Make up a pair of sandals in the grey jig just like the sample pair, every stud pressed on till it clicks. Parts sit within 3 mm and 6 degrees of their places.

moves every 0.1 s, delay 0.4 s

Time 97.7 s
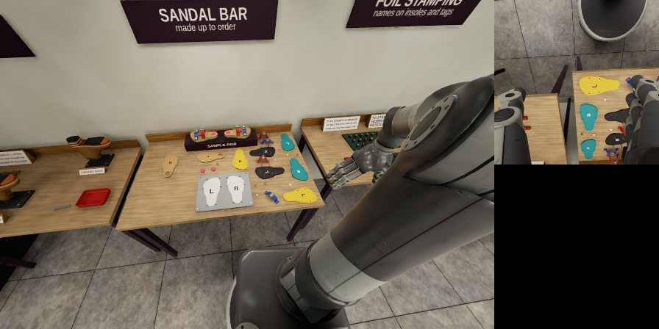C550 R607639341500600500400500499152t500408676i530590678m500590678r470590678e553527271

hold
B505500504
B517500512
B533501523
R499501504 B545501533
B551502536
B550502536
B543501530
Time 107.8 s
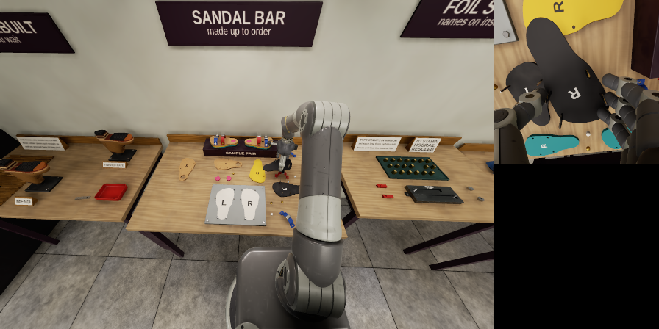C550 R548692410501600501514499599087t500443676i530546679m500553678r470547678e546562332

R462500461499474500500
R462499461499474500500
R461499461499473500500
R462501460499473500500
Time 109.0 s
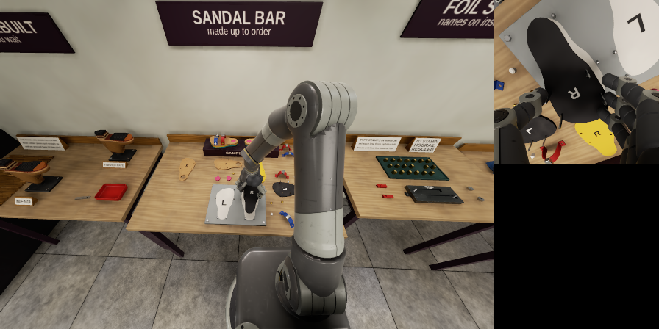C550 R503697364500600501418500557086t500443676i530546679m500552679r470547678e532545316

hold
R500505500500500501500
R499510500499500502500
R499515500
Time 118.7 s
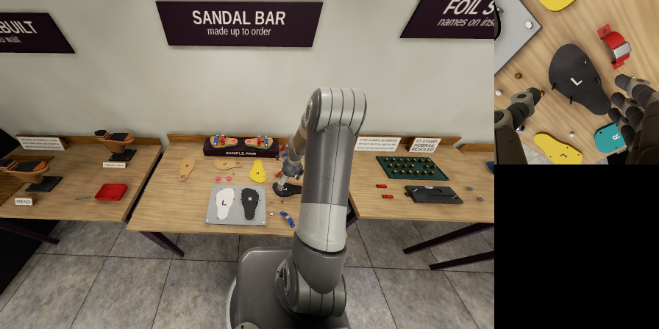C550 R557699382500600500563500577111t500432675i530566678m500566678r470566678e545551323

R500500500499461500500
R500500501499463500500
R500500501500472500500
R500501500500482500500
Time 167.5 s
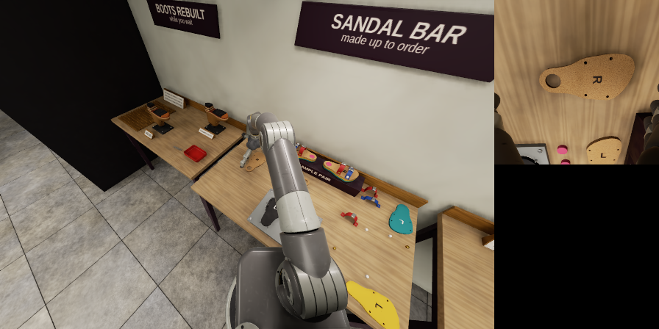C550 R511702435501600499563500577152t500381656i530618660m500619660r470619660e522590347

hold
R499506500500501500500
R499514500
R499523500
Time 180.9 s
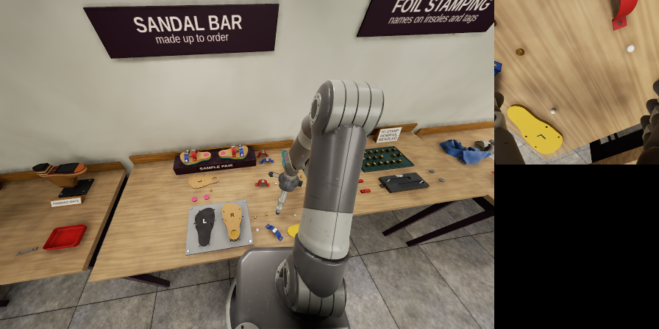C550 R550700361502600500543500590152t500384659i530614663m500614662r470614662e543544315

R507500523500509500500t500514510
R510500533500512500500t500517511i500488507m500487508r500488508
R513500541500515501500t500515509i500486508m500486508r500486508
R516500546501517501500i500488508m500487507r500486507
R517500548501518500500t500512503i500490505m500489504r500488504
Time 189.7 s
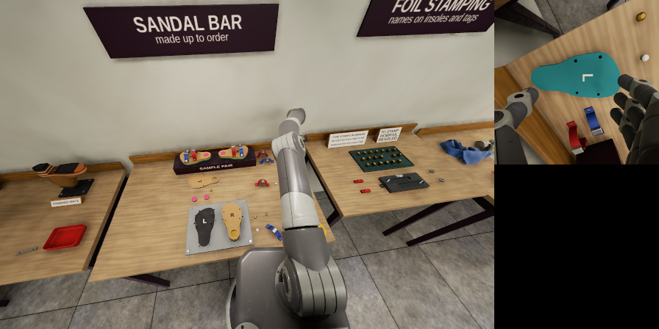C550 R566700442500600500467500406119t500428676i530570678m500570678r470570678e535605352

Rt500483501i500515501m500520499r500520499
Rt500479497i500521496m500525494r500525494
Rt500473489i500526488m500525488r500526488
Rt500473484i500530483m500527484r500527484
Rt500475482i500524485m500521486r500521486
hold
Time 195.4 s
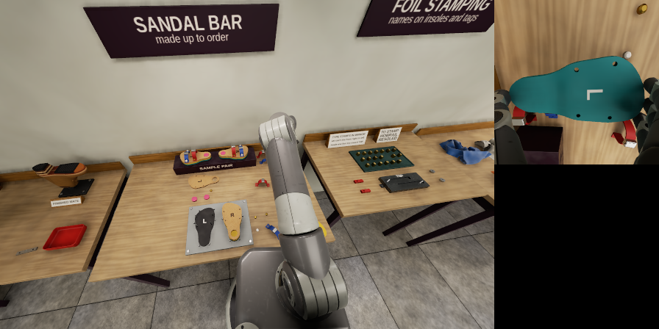C550 R548700425499600501520501402152t500391665i530604669m500610666r470604669e522584345

R462499462499467500500
R462499462499468500500
R462500462499468500500
R462500462499468500500t500504502m500492504
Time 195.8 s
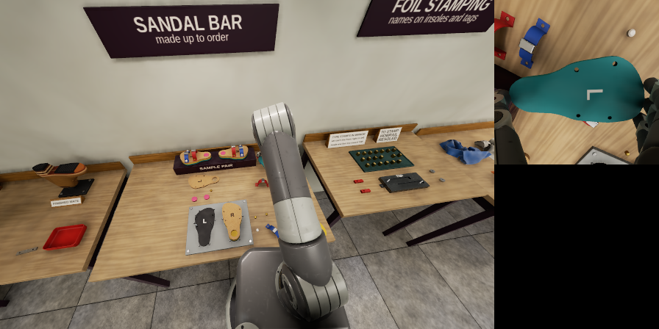C550 R529698406500600501570501428152t500391665i530604669m500610666r470604669e514564332

R462500462499468500500
R463500462500468500500
R462500462500468500500
R462500462499468500500
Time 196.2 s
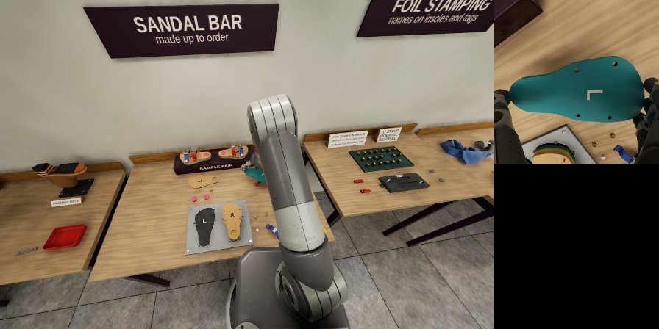C550 R514698391500600501594501465152t500391665i530604669m500610666r470604669e512557325

R462500462499468500500
R462500462499468500500
R462499462500468500500e494493487
R462500462500467500500
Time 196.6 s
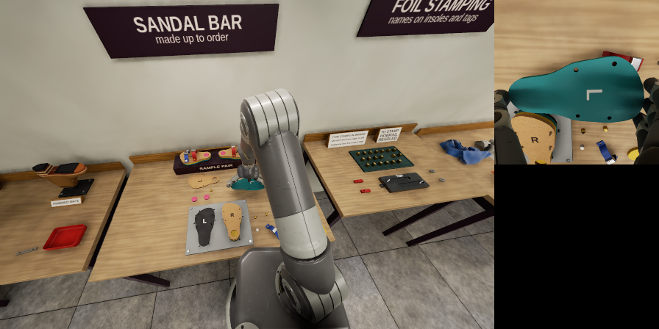C550 R497698374500600501599500515152t500391665i530604669m500609666r470604669e509550316

R462500462499467500500
R462500461499468500500
R462500462499469500500
R462500462499468501500
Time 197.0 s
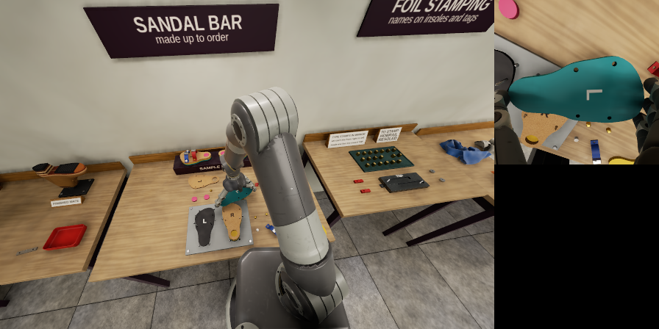C550 R481698357500600501579500561152t500391665i530604669m500609666r470604669e505546309

R463500463500468501500
R467501466500472500500
R472502471500477500500
R481505481499484500500
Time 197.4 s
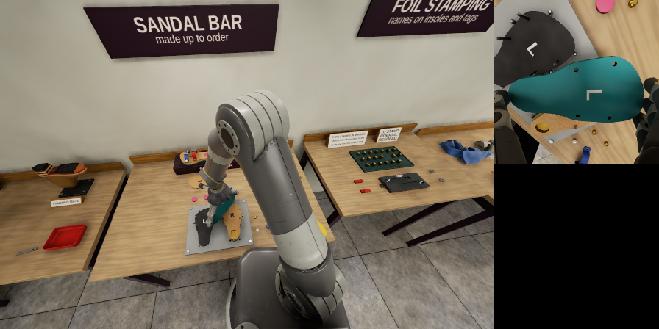C550 R463698340500600500540500592152t500391665i530604669m500609666r470604669e500545304

R490507490499491500500
R496505496
R499502499500499501500
R501500500500500501500
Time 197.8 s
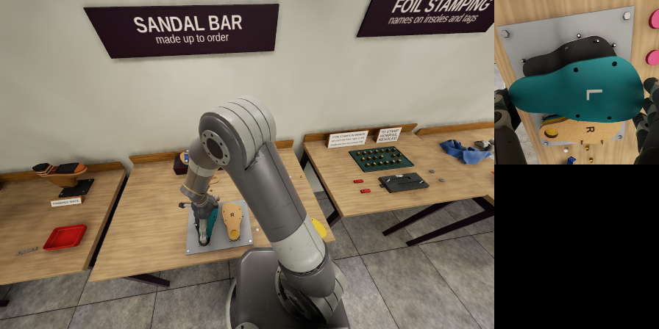C549 R450699327500600500500500600152t500391665i530604669m500609666r470604669e494545299

hold
hold
hold
R495503500500500501500
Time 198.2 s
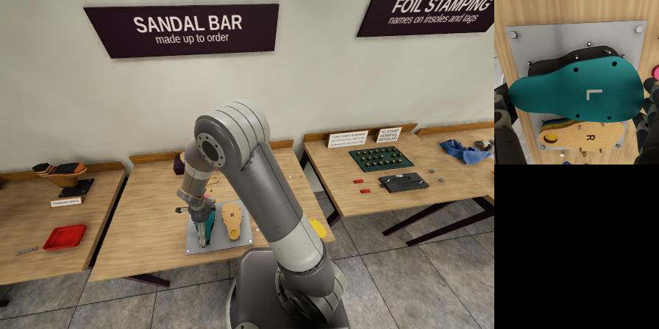C550 R448701325500600500494500600152t500391665i530604669m500609666r470604669e492547300

R491506500501500503500
R492508500t500504503m500492505
R496509500500500502500
R499508500
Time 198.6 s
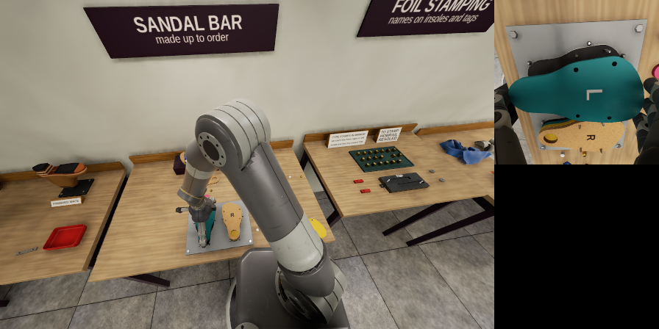C550 R448701325500600500495500600152t500391665i530604669m500609666r470604669e492547300

R500507500
R500508499
R500509500
R501512501
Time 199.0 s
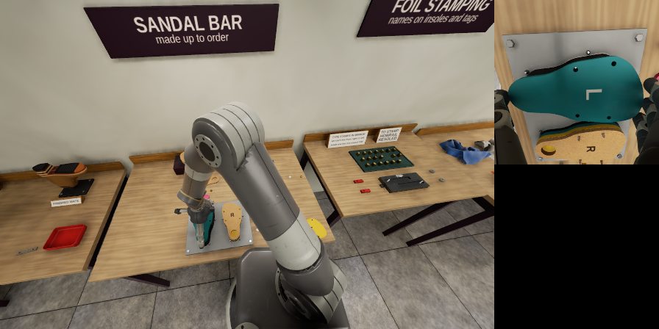C550 R445705325496600500495500600152t500390665i530604669m500609666r470604669e490549301

R501515500
R500515499
R499512500
R500507500
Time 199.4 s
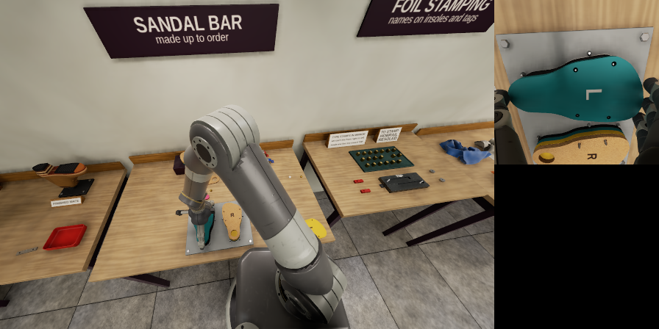C550 R445708325496600500495500600152t500390665i530604669m500609667r470604669e488551303

hold
hold
Rt500502501m500497502
Rt500499500m500501500
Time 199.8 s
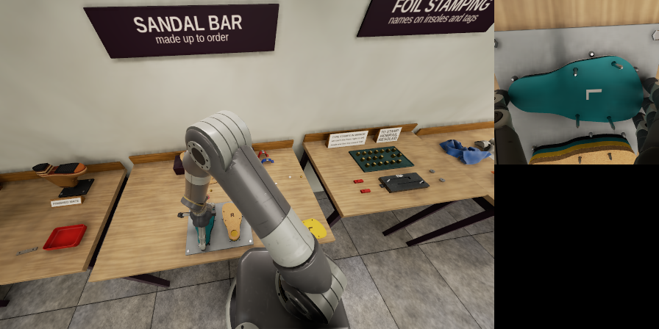C550 R445715325496600500495500600152t500390665i530604669m500609666r470604669e485555305

Rt500498499i500502499m500501499r500502499
Rt500497497i500503497m500502497r500503497
Rt500497496i500505496m500504496r500505496
Rt500495495i500507495m500506496r500507495
Ri500507496m500504497r500507496
Rt500497498m500501499
R500497500t500499499
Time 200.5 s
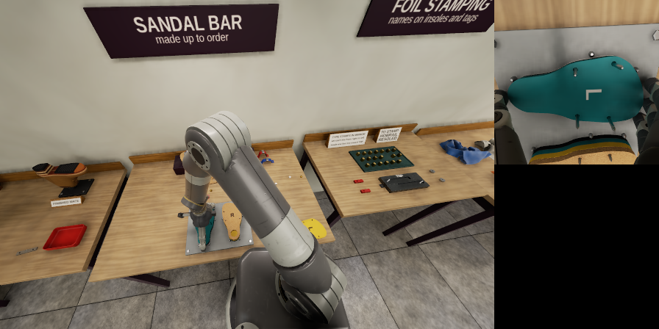C550 R445715325496600500495500600152t500388664i530605668m500610665r470605668e484556305

R500491500r500502499
R500482500i500501499
R500472500
R500471499
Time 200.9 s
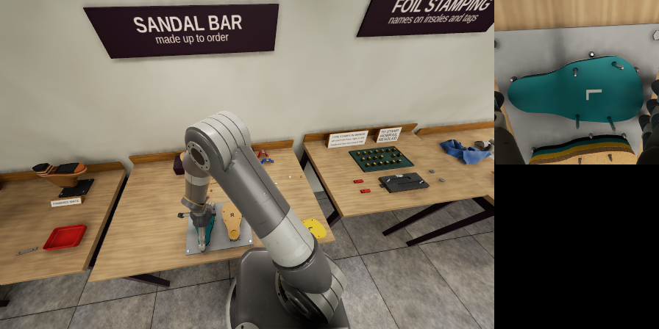C550 R445715325496600500495500600152t500384659i530613663m500614663r470613663e484556305

R501477500
R501487500
R500495500
hold
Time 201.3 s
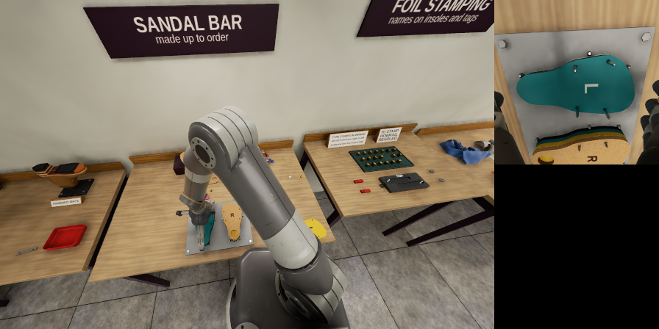C550 R445707325496600500495499600152t500384659i530613663m500613663r470614662e489551302

hold
hold
B496500503
B487500510
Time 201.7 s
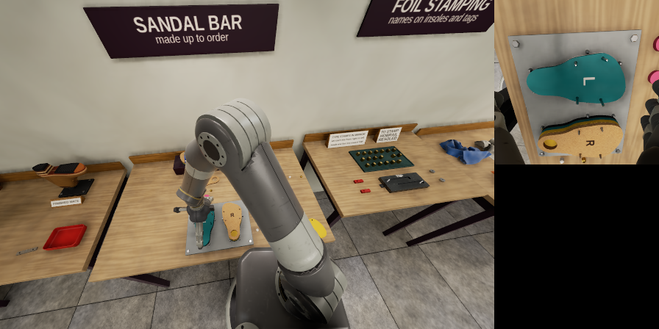C550 R445700325496600500495499600152t500384659i530613663m500613663r470614662e492546300

B479500516
B480500516
B490500509
hold
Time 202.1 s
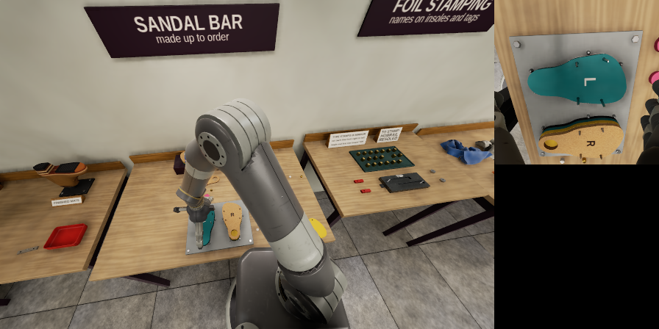C550 R445701324496600500495500600152t500384659i530613663m500613663r470614662e493547300

hold
R500500500
hold
hold
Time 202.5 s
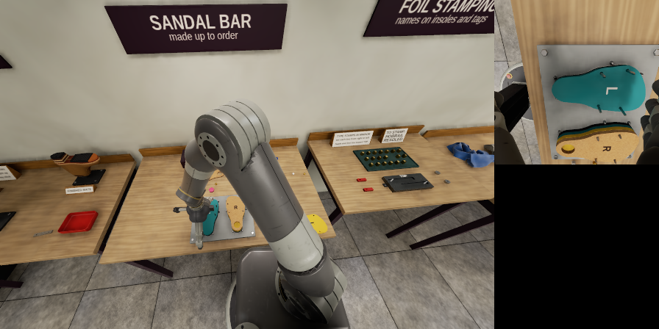C550 R445700325496600501495499600152t500384659i530613663m500613663r470614662e492547299

hold
hold
R501500500t500499500i500502499m500503499
R506500500500502500500t500497497i500506497m500506497r500504498
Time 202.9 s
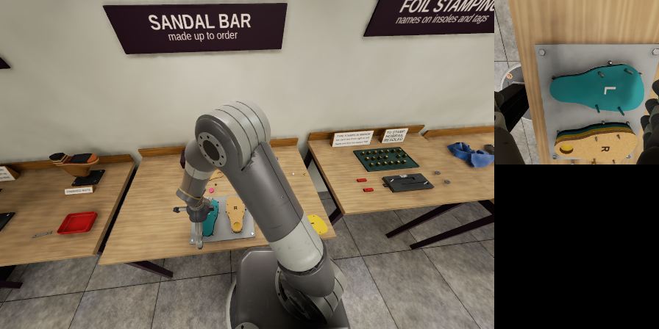C549 R445700325496600500495499600152t500384659i530613663m500613663r470614662e492547300

R514500500500505500500t500497497
R527499501500510500500
R539500503500514500500r500501499
R546500511500519499500
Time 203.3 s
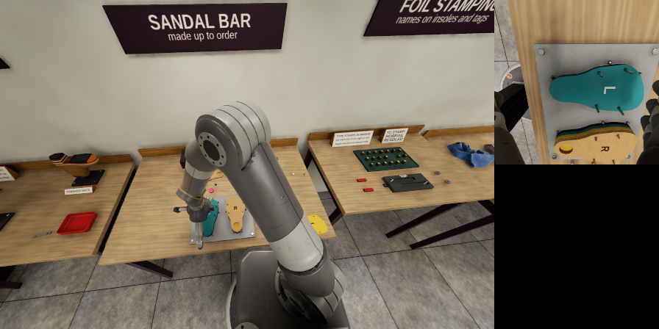C550 R446701325496600500496500600152t500383658i530615662m500616661r470615662e493546300

R549500519500522499500
R547500526500523499500
R546500530499522499500
R546500530499520500500
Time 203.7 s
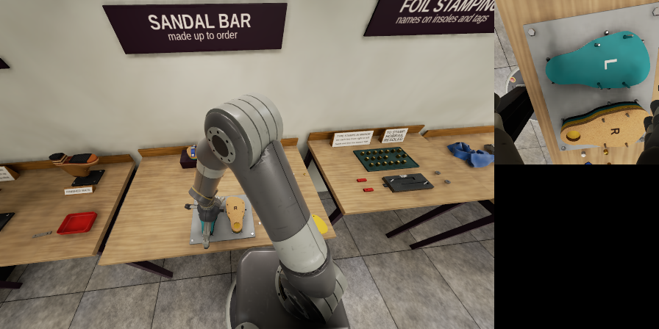C550 R459700326496600501513499599152t500381656i530619660m500619660r470618660e497544299

R548500526500518500500
R550500521500517499500
R551499516500516499500
R553499512500515499500
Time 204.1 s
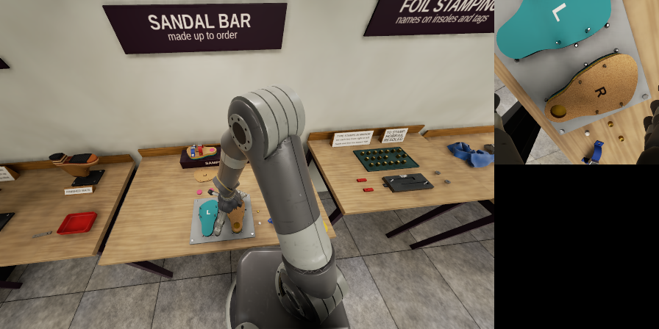C550 R479700338498600501546500589152t500381656i530619660m500619660r470618660e506542303

R554500509500515499500
R554500504500514499500
R554500501500514499500
R555500497500514499500
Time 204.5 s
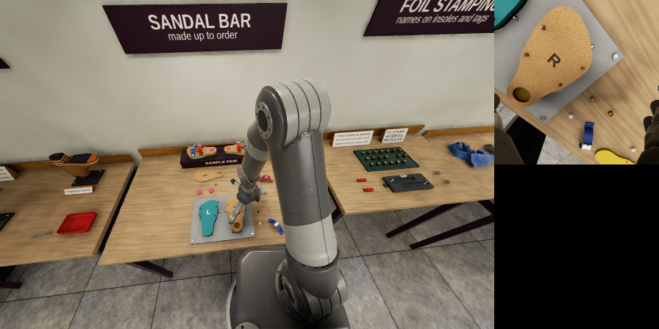C550 R502700346498600501567500574152t500381656i530619660m500619660r470618660e516541307

R555500494500514500500
R554500491500514500500
R553500487499514499500
R551500483499514499500
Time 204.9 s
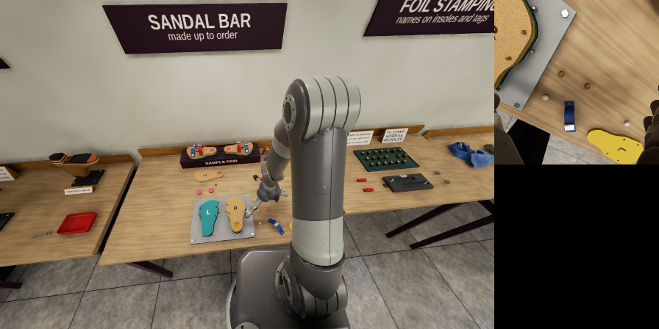C550 R526700348499600501582500557152t500381656i530619660m500619660r470618660e528540309

R550500480500515499500
R549500476500516499500
R547500473500516499500
R539500471499516500500
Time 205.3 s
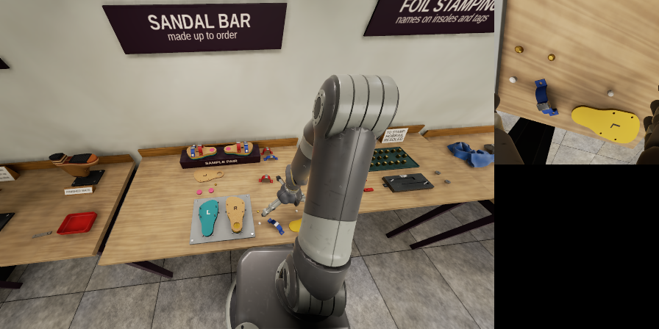C550 R550700343499600501592500538152t500381656i530619660m500619660r470618660e541539308

R531500471499514500500
R521502479500510499500
R512504489500506499500
R505503496499503499500
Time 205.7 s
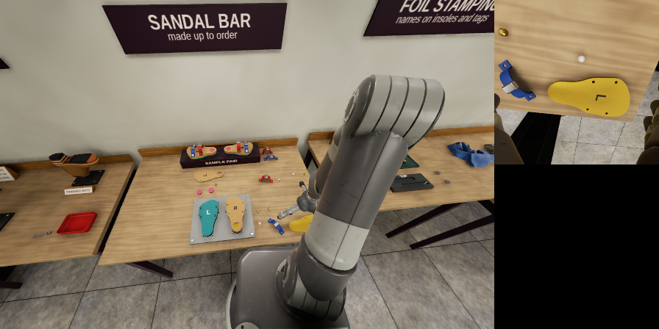C550 R571700331500600501599500515152t500381656i530619660m500619660r470618660e553538303

hold
R500500500
R500500500500500500500
hold
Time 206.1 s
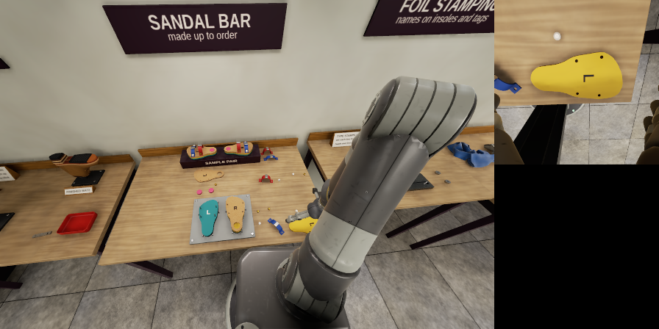C550 R579701324500600501600500501152t500381656i530619660m500619660r470618660e560538300

hold
R499505501
R499512501
R500519500
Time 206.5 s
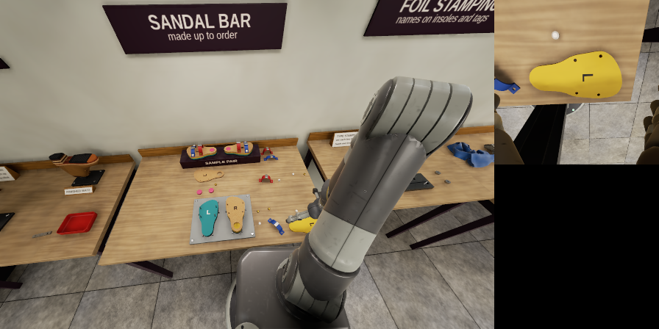C550 R579702324500600500600500501152t500381656i530619660m500619660r470618660e560538301

R500522500
R499521500
R500519500
R500518500
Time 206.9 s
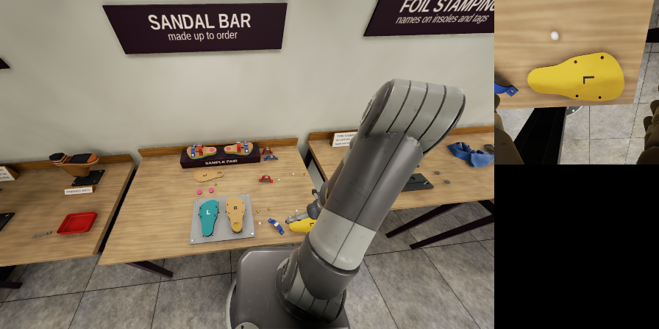C550 R579705324500600500600500501152t500381656i530619660m500619660r470618660e561540303

R500517500
R500514500
R499511499
R500506499
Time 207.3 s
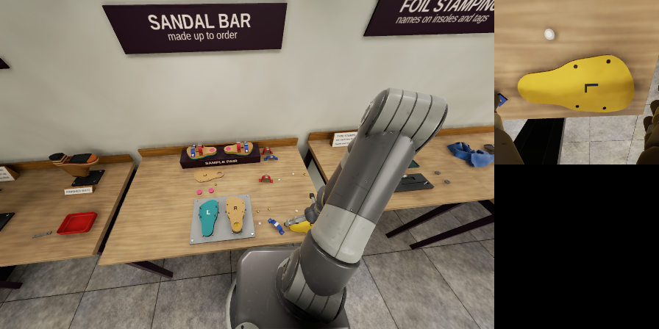C550 R579714324500600500600500501152t500381656i530619660m500619660r470618660e568547310

hold
hold
Rt500504504i500495503m500495503r500495503
Rt500512511i500486509m500487509r500487509
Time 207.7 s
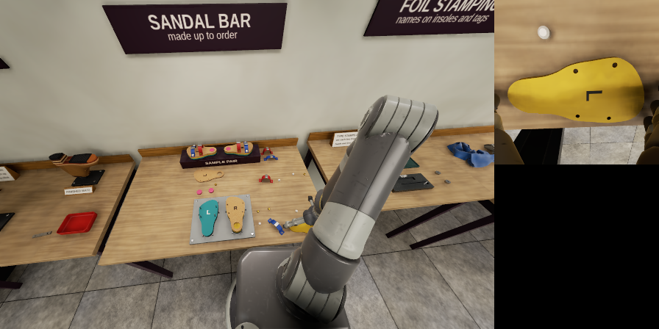C550 R578720324500600500600500501152t500381656i530619660m500619660r470618660e572552315

Ri500487508r500487509
Rt500507505i500489507m500490507r500490507
Rt500507505m500493504
R499503500t500507504i500498501m500494503r500496502
Rt500509506i500498501m500493503r500495502
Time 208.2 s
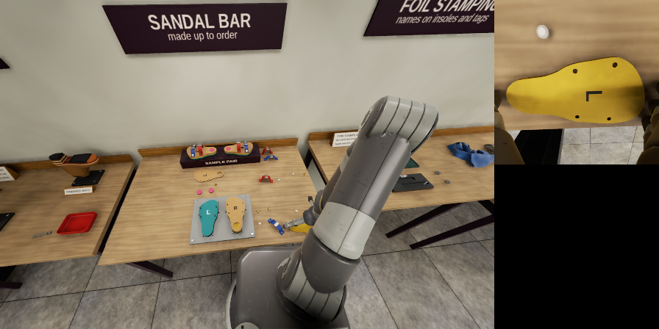C550 R579720324500600500600500501152t500384659i530614663m500614663r470614663e573553315

Ri500497501
Rm500493504r500495503
R500506500
R500508500i500497502
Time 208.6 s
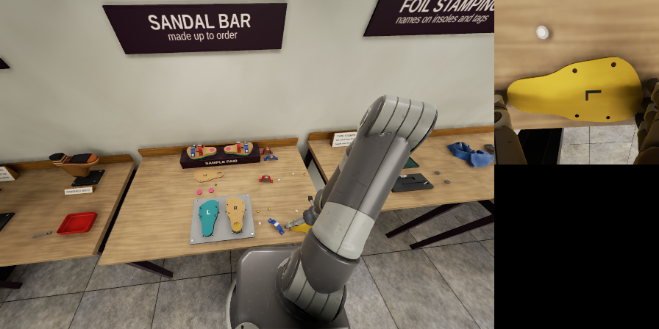C549 R579720324501600500600499501152t500389664i530607667m500609667r470608667e572552315

R500508500
hold
hold
R500505500
R500500500
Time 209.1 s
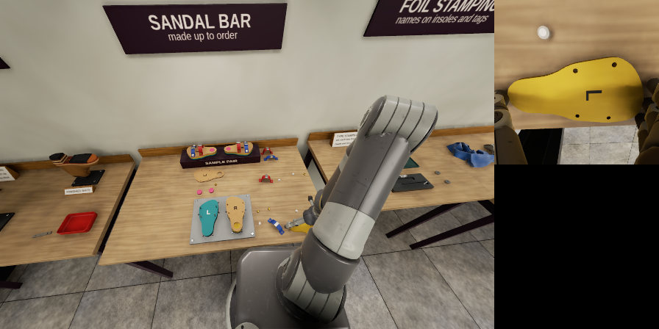C549 R579720324500600500600500501152t500389664i530607667m500609666r470608667e572552315

R500495500
R499488500500499501500
R493478504500496501500
R486470511500493500500
R476471523500489500500e462479489
R467476531500486500500m500491505r500498501e462485494
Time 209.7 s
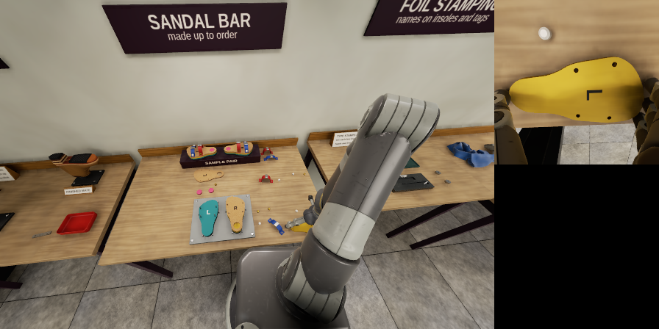C550 R578718324500600500600500501152t500391666i530605669m500609666r470604669e571551314

R461483531499484500500e463491499
R455487528499484500500e466495502
R452492524500484500500
R450495521500484500500
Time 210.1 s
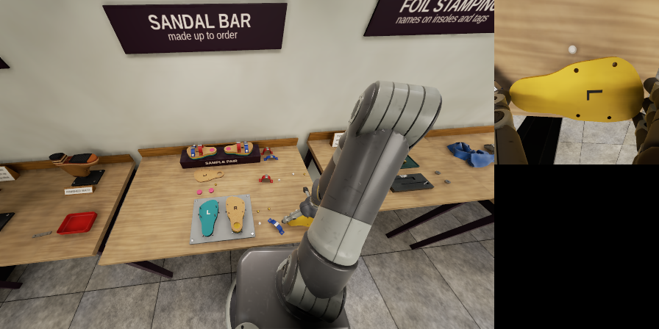C549 R571706331500600501599500514152t500391666i530604669m500610666r470604670e560542308

R448497518500485500500
R447498515501485501500
R446499510500485501500t500505503
R446500507500485501500
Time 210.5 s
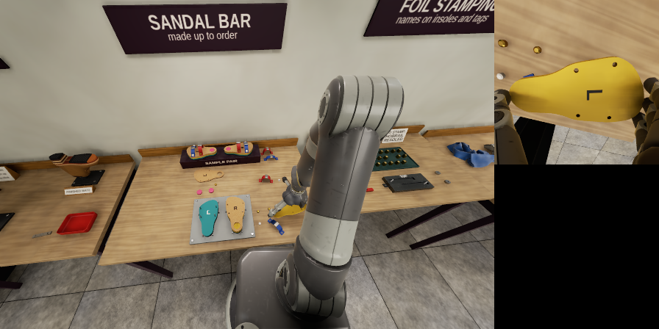C550 R551701343501600500592500538152t500391666i530604669m500609666r470604670e544540308

R446501504500485500500
R446500500500485500500
R446499495500484501500m500490506
R446499491501483501500
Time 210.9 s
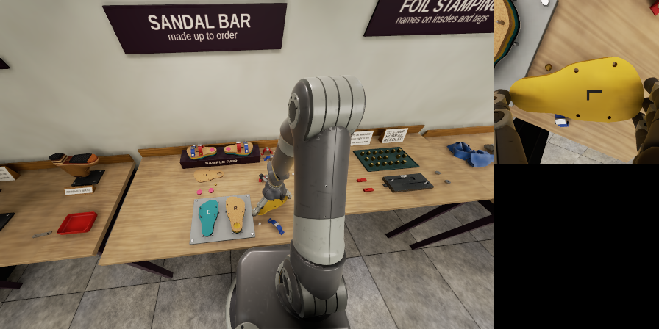C550 R527700349500600500581500559152t500391666i530604669m500609666r470604670e530540310

R448500485501482501500
R449500480500481500500
R451500476500480500500
R451500476500478501500
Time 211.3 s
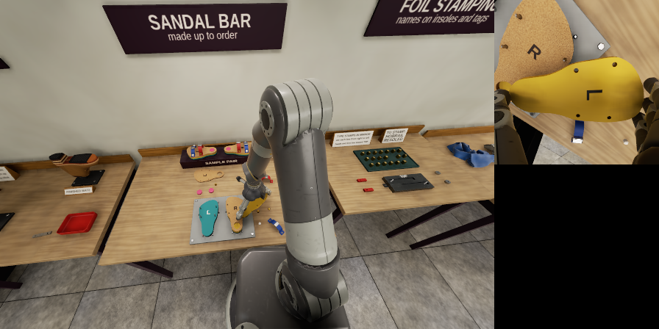C550 R503700348501600500565500576152t500391666i530604669m500609667r470604670e518542309

R450500481500477501500
R449500489500478500500
R451500496500481500500
R457500501499484501500e487511506
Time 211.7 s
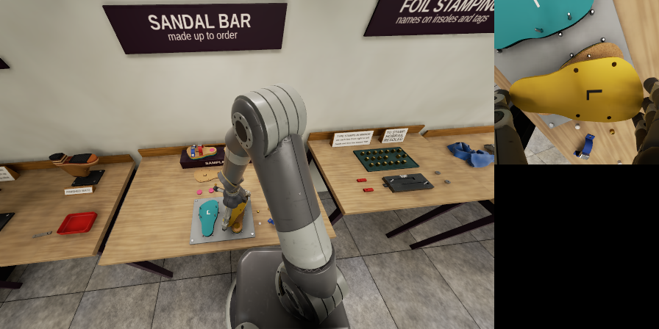C550 R480700339501600501538499592152t500391665i530604669m500609667r470604670e507542304

R469499503499489501500e493509507
R482500503500494501500e496506505
R492500501501497501500
R498500500
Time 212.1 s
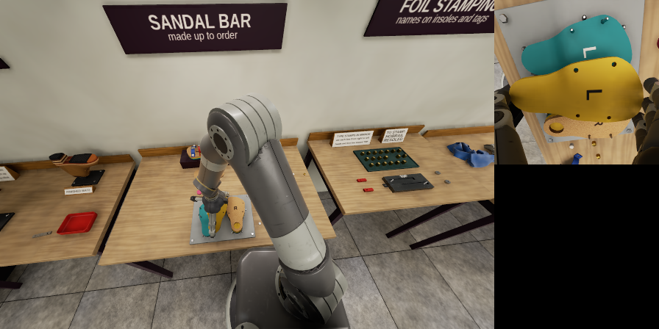C550 R459700335501600501508499600152t500391665i530604669m500609667r470604670e497545302

hold
hold
R497502500499500501500
R493505499499500502500
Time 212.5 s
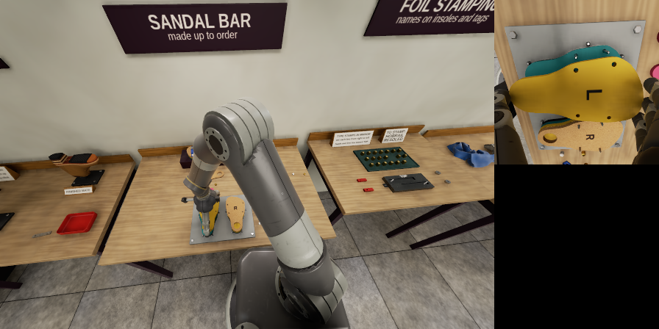C550 R451700336500600501498499600152t500391665i530604669m500609667r470604670e494548304

R493508499500501502500
R496509499500501502500
R498508500
R500506500
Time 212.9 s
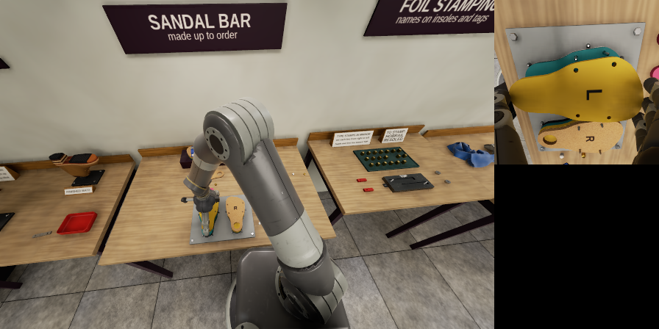C550 R450701336499600500499500600152t500391665i530604669m500609667r470604670e494548304

R500506500t500504502m500490505r500498501
R500507500
R500510500
R501512500
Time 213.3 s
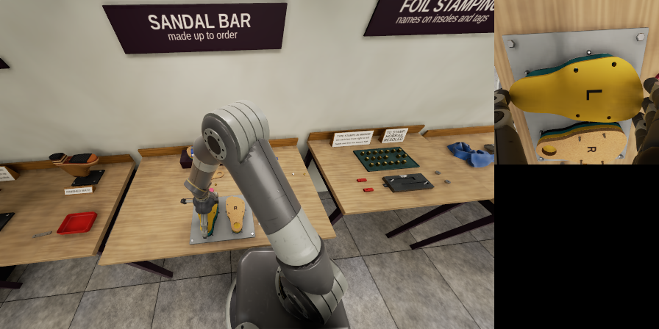C550 R448705336497600500499500600152t500391665i530604669m500609667r470604670e493551306

R500512500
R500510499501499500500
R500506499t500506504m500492504r500500499
R500501500500500500500
